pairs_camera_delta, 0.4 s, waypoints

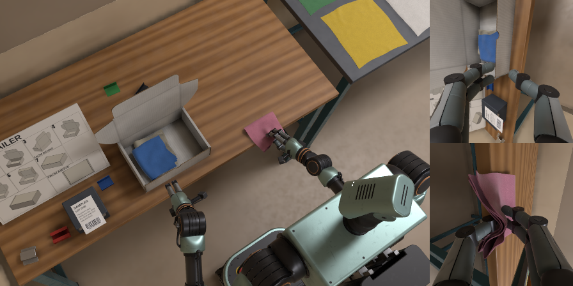R 220 -27 1812, -64 -45 62, -21 -67 -71, 0, tips 0 -7 146, 12 8 148, -12 7 148. L -130 163 1545, -28 -29 92, 38 84 38, 22, tips 0 21 145, 12 -19 147, -12 -19 146. Base. Camera 2476, 6 -37 -93

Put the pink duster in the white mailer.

R: position x=-22 y=-34 z=-100 rotation rx=+4.1 ry=-12.6 rz=-22.8 thumb thumb_x=+0 thumb_y=+24 thumb_z=-14 index index_x=+0 index_y=-19 index_z=-9 middle middle_x=+0 middle_y=-20 middle_z=-10 | L: position x=+0 y=+0 z=+0 grip=+1 thumb thumb_x=+0 thumb_y=+0 thumb_z=+0 index index_x=+0 index_y=+0 index_z=+0 middle middle_x=+0 middle_y=+0 middle_z=+0 | base forward=+0 left=+0 turn_left=+0.0
